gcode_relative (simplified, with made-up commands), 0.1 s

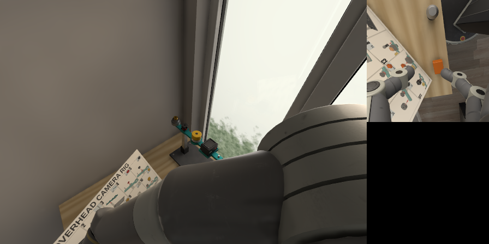R 105 327 165, 0 1 -100, -87 -50 0, 49, tips 0 -38 176, 30 122 159, 0 35 178, -30 124 157. Base. Camera 24 162 831, 76 5 -65, 7 -100 0

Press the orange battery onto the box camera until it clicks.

G91 G1 X-16.2 Y7.1 Z-16.4 A-0.2 B0.1 C3.7 S49.5
